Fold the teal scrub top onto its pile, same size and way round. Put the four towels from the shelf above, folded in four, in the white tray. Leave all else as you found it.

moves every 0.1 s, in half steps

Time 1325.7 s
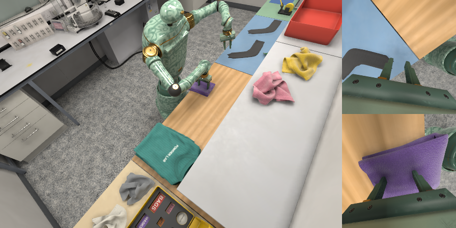C556 R533762486501600500420500560070e479710438 L589729557514598489401514503032e579679636

R495468496497492500490
R491430492495484496490
R483416480494478495490
R473424470494474495476
R465430459492470496500
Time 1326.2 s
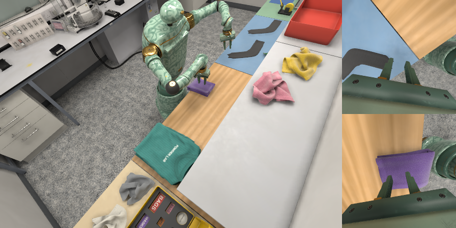C556 R529747482504600496412506547036e476699433 L589729557514598489401514503032e579679636

R461434451490468497500
R460436450490468497500
R459436451492468496500
R459436451491466494500
R459436448489466496500
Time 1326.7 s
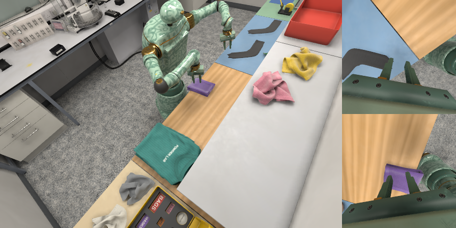C556 R518728468512599489402513515036e461685425 L589729557514598489401514503032e579679636

R460436450489468496500
R459436451490468497500
R459436451490468497500
R464440455492470496500
R477462472495480496500
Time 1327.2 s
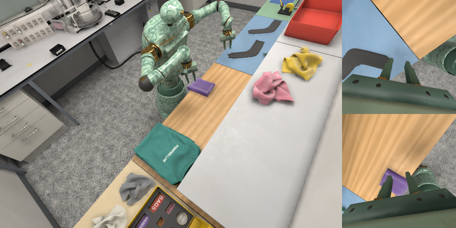C556 R507712455519597486403518486036e441674422 L589729557514598489401514503032e579679636

hold
hold
R500500500
hold
B497497500
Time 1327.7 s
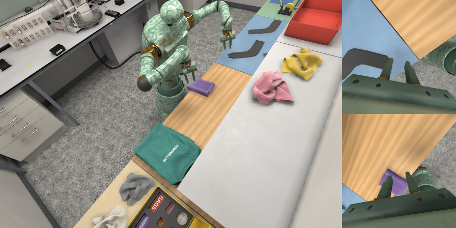C556 R507711455520597486403517484036e438674422 L589729557514598489401514503032e579679636

B491492500
B485487500
B479482500
B473476500
B468472500
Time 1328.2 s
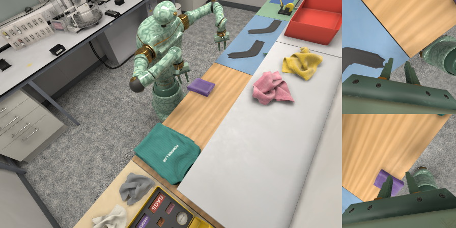C556 R493711454519597485403517485036e427674422 L575730556514598489401514503032e567679635

B464469499
B461466499
B459463500
B457462500
B456462499
